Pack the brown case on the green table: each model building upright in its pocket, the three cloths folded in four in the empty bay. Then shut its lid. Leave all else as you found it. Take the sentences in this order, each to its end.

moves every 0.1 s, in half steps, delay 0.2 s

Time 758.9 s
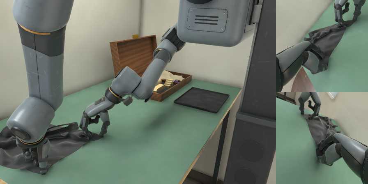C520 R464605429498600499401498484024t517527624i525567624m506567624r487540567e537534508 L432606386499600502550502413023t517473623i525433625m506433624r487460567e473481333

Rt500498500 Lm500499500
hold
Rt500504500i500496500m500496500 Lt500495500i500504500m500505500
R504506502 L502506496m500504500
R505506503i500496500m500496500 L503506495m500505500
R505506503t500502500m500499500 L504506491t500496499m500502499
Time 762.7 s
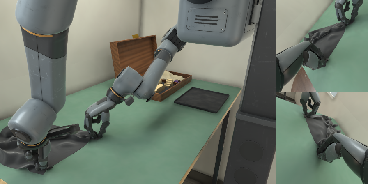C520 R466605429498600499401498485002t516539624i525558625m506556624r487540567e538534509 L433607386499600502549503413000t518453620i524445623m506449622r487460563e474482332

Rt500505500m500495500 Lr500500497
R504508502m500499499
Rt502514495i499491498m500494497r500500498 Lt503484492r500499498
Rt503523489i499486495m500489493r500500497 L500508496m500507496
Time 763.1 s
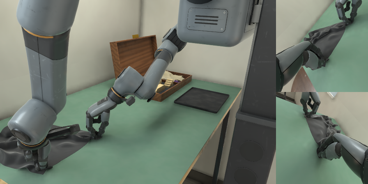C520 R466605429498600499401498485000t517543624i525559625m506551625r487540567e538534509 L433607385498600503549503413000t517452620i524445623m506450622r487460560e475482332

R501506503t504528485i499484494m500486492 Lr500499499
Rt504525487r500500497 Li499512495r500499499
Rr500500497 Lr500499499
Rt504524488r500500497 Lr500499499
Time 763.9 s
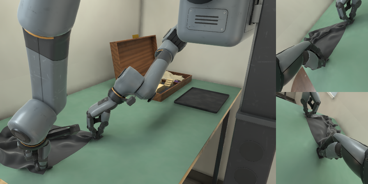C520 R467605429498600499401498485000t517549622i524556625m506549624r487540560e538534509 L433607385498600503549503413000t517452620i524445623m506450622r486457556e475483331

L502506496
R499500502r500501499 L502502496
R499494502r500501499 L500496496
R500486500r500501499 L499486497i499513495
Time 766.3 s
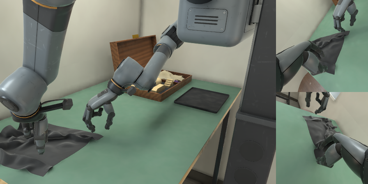C520 R468598430502600500402502481032t516522623i526571625m506571625r487541567e537531512 L433589388499600503534503406032t516478623i526429625m506429625r487460567e483474326

R504496502500494496500 L480478542498510499500
R504494502502494496500 L474490552496504498500
R504494502502494496500 L468496558496500498500
R504496502500496496500 L468500558496500500500
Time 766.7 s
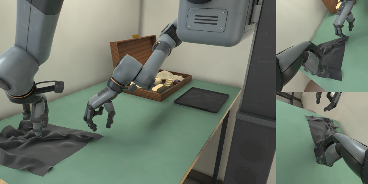C520 R469597430505600501403505477031t516523624i526571625m506570625r487541567e536530514 L430581395499600502522502403031t516477623i526430625m506430625r487460567e481473327

R504496502500496496500 L468500558496500500500
R504496502502494496500 L466500559496500500500
R504498502502494496500 L468500558496500500500
R504500502500494496500 L468500558496500500500
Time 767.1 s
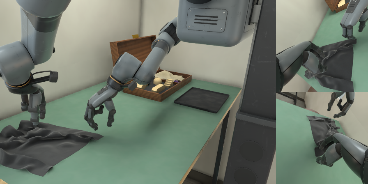C520 R470596431507600502404508473031t517523624i526571625m506570625r487541567e535528515 L424580408500600499522499402030t516477623i526430625m506430625r487460567e477484330

R503498504500494496500 L468500558496500500500
R501498503502494496500 L468504558496498500500
R502500501502494496500 L468510558494496499500
R502502501502494496500 L468514558492494498500
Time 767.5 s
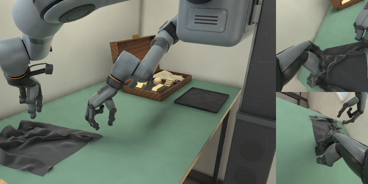C520 R471596431510599503406511469031t517523624i526571625m506570625r487541567e534527516 L417581420501600495522495403030t516477623i526430625m506430625r487460567e471495337

R501502503502496496500 L472516555491492500500
R501502503501496498500 L476516551491492500500
R501502503501496498500 L480512543494494499500
R501502503501496498500 L481510535496496500500
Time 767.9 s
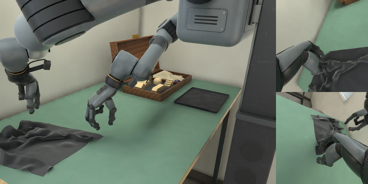C520 R471596432513599505407514465031t517523624i526571625m506570625r487541567e532525516 L410584432503599490526489404030t516477623i526430625m506430625r487460567e465504348

R502500501501496498500 L485508526497496501500
L491506520497498501500
R500500500 L496504509
hold
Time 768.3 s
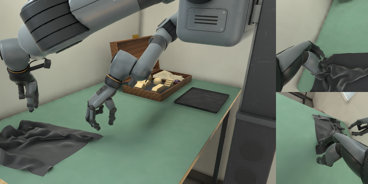C520 R471597432514599506409515462031t517523624i526571625m506570625r487541567e532525516 L406586440505599486530485406030t516477623i526430625m506430625r487460567e462509357

hold
R501502498 L497502501t500499501i500503500m500502500
R498502499 L492506503498500499500t501498500i500502499m500502499
R495504497 L489512506496500498500t501492499i500505499m500505499r500500498
R492504498 L485516508t500498500i500501500m500501500r500499500
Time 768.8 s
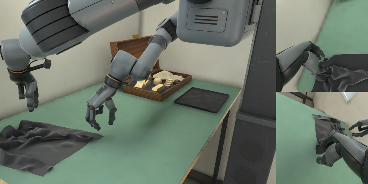C520 R471597432514599506409515462031t517523624i526571625m506570625r487541567e532525516 L405587442504599485530484406030t516477623i526430625m506431625r487460567e461510359

R495506497 L483518508496500498500t500494499i500503500m500503500r500500499
R495506497 L483518508496500500500t500502501i500499501m500499501r500500501
R496508498 L487520505496500500500i500499500m500499500
R498508499 L489522504
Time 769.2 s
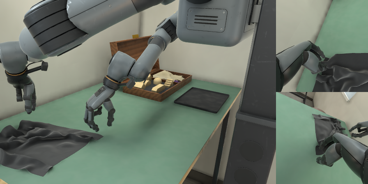C520 R470598431514599506409515462031t517523624i526571625m506570625r487541567e531525515 L402590443506598483530482406022t517472623i525434624m506434624r487459566e460512364

R498510499 L492522503498500499500
R500510500 L496524498
R500510500 L499526497
R500510500 L500526496
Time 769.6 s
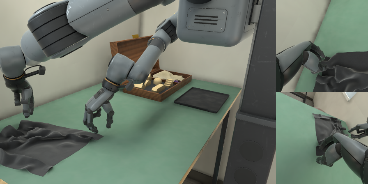C520 R469600431514599506409515462031t517523624i526571625m506570625r487541567e531526514 L399595444506598480530479407024t517473624i525433624m506433624r487460566e459514369

R502510501 L502524496
R502510501 L502524496
R500508500 L501518498
R500504500 L501512498
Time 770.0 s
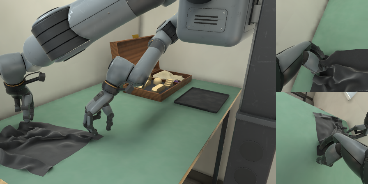C520 R469602431514599506409515462031t517523624i526571625m506570625r487541567e532527513 L399601443507598480530479407024t517474624i525433624m506433624r487460566e460516371

hold
hold
hold
hold
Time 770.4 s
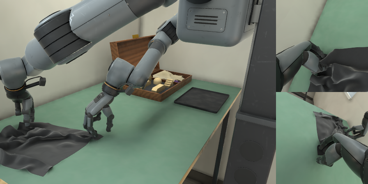C520 R469603431514599506409515462031t517523624i526571625m506570625r487541567e532527512 L399604442507598480530479407024t517474624i525433624m506433624r487460566e460517372

hold
R500502500 L500502500
hold
R503504499 L500502500
L500504500
R500502500
